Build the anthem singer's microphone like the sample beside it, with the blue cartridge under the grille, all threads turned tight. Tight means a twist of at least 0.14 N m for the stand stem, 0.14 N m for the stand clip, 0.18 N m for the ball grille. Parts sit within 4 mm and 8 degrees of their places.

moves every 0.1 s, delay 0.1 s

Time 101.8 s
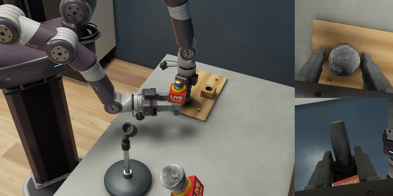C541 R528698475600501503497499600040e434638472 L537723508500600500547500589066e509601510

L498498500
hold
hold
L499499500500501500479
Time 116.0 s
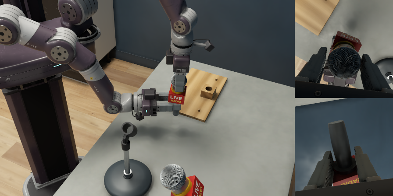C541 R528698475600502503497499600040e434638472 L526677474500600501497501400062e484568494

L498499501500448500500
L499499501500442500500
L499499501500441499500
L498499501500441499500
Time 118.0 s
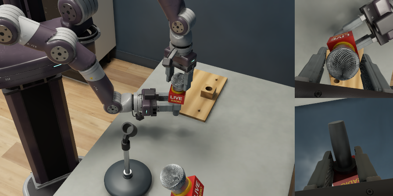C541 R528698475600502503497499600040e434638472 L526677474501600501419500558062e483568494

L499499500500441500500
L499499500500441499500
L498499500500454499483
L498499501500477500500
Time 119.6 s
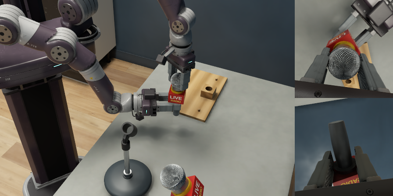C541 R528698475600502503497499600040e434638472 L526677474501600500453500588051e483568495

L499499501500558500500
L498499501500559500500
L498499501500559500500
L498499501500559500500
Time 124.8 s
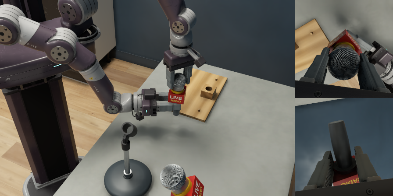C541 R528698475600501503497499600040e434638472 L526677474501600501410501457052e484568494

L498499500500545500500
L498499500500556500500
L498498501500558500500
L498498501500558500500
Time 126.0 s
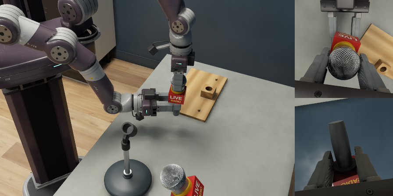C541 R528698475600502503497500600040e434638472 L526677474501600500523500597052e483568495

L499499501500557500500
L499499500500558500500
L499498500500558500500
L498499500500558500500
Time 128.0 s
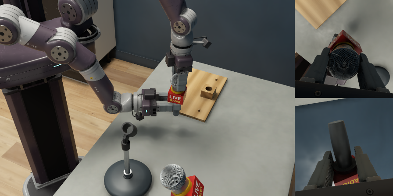C541 R528698475600501502498499600040e434638472 L526677474500600501516501401051e484569494

hold
hold
L498499500500501499515
hold
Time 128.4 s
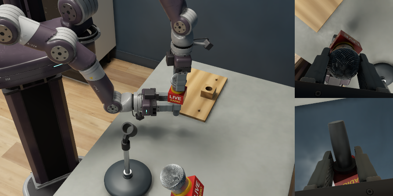C541 R528698475600501502498499600040e434638472 L526677474499600501510501400051e484569494

hold
L498499501500501500500
L498491501
L499477500
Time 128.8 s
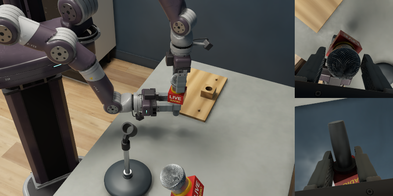C541 R528698475600502503497499600040e434638472 L526677474500600501509501400066e484568494

L500467502500499500500
L502465507500496500500
R495493493503506503500 L507471517500493500500
R489485479509516509500 L515479530500490500500
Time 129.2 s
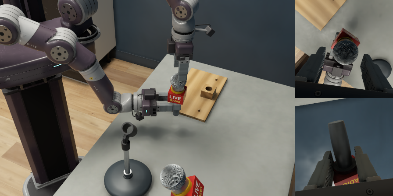C541 R527698475600502502498499600040e434638472 L527664476500600501512501401066e479563497

R485479468513524513500 L521489540500487500500
R482476464515530515500 L522497545500485500500
R480477464516534515500 L523502546500485500500
R479478465516536513500 L523506546501486500500
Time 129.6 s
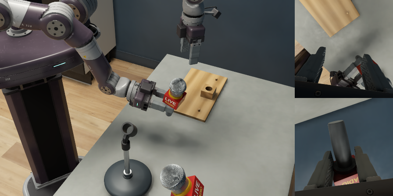C541 R521690462592524469535483592040e434619475 L536661493500600500531500405066e481562505

R478479467514537511500 L521508543501487500500
R478479468512538510500 L519509538501489499500
R477479469511538508500 L513507527501493499500
R476478469509539507500 L505503513
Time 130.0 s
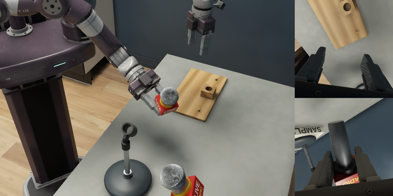C541 R513682447560546434579477556040e432604479 L545664510499600500547500412066e488566512

R474479468507540506500
R473478467504540506500 L498499500
R473479467502538505500
R476483469500533504500
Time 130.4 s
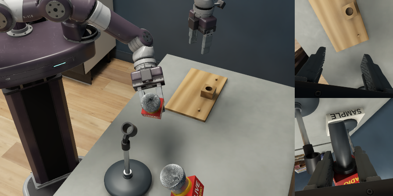C541 R503673434511556418598482501040e435605477 L546665511500600501548501412066e490567513

R481489477499523503500
R488494489
R494497498499503501500
R497497501
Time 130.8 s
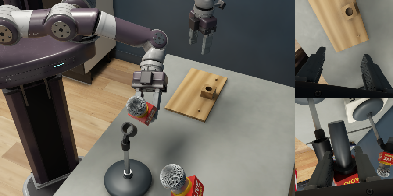C541 R498670426487556418596486475040e438618472 L547665511499600501548501412066e490567513

hold
hold
hold
hold
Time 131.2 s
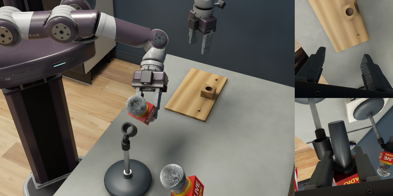C541 R498670426486556418596486475040e439620472 L546665511500600501548501412066e490567513

R496498500 L498499500
hold
hold
hold
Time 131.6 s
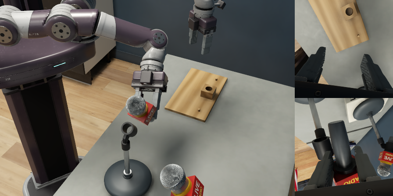C541 R497670426487556418596486475040e439618472 L546665511500600501548501412066e490567513

hold
R493486493
R489473484
R487464480
R486466480499499499500
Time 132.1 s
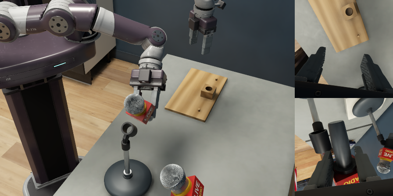C541 R496665423487556418596486475040e437611470 L547665511499600501548501412066e490567513

R485470479498496498500
R482478479498494497500
R477490480498494497500
R473501482498495497500
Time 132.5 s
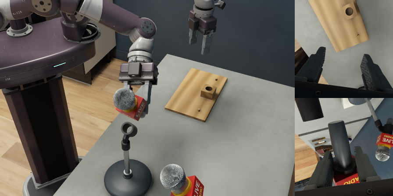C541 R490653413493555417597483480040e431593465 L546665511499600501548501412066e490567513

R475512488
R480519495499499500500
R489518502
R497514506
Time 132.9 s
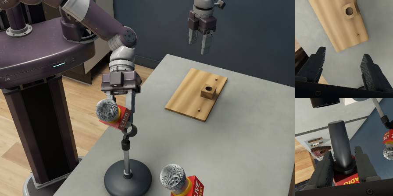C541 R481658407499554416597480486040e426585462 L546665511500600501548501412066e490567513

R501511508
R502509508
R500504505
hold
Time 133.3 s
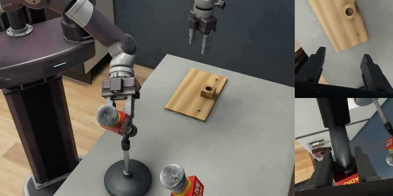C541 R481664410498553415597480485040e428589464 L546665511500600501548501412066e490567513

hold
hold
hold
R499498501
R500498501
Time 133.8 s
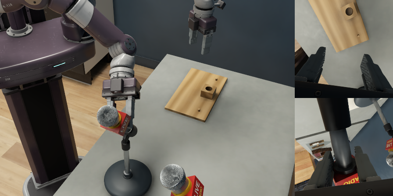C541 R481664410498553416597480486040e428589464 L546665511500600501548501412066e490567513

hold
R499498501
hold
hold
R501507506
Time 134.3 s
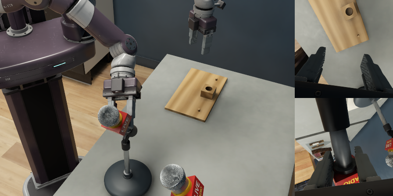C541 R481664410498553416597480486040e428589464 L546665511500600501548501412066e490567513

R503515512
R505520515
R506520515
R505519514
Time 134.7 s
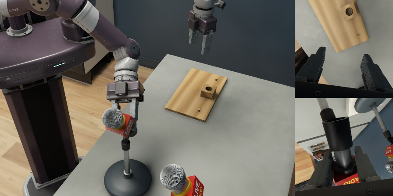C541 R484671415498553415597480485040e431594466 L546665511500600501548501412066e490567513

R503516512
R501509508
hold
hold
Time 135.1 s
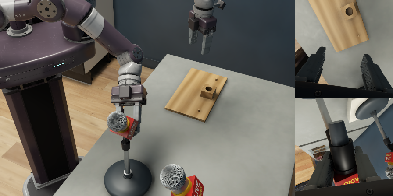C541 R485677418498553415597480485040e434601468 L546665511500600501548501412066e490567513

hold
R499498501
hold
hold
hold
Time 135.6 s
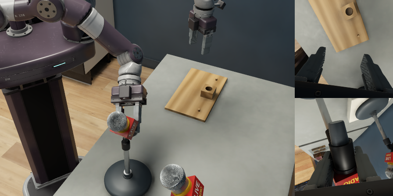C541 R485677418498553415597480485040e434601468 L546665511500600501548501412066e490567513

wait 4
R498498501500500500518
R498499501
hold
hold
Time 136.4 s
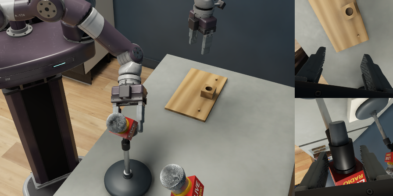C541 R485677419498553415597480485058e434601468 L546665511500600501548501412066e490567513

hold
R499495507
R500489520
R500484530
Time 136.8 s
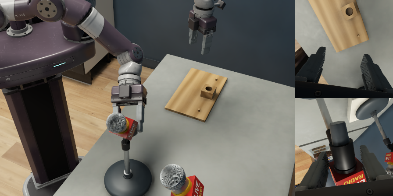C541 R485676420498553415597480485058e433600469 L546665511500600501548501412066e490567513

R499481534
R499482532
R499484528501500500500
R499489518
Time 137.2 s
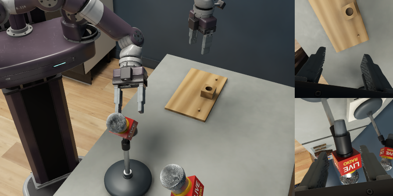C541 R486669433498553415597480486058e432596476 L546665512500600501548501412066e490567513

R499494507
hold
hold
hold
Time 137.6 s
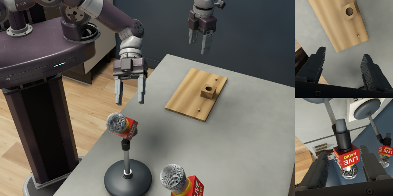C541 R486666437498554416597480485058e431595479 L546665511500600501548501412066e490567513

hold
hold
hold
hold
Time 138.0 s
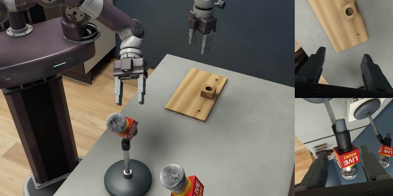C541 R486667437498554416597480485058e431595479 L546665511500600501548501412066e490567513

hold
hold
hold
hold
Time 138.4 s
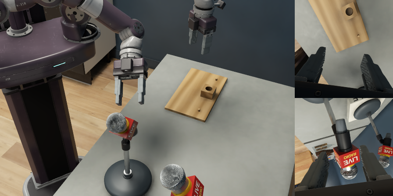C541 R486667437498554416597480485058e431595479 L546665511500600501548501412066e490567513

done
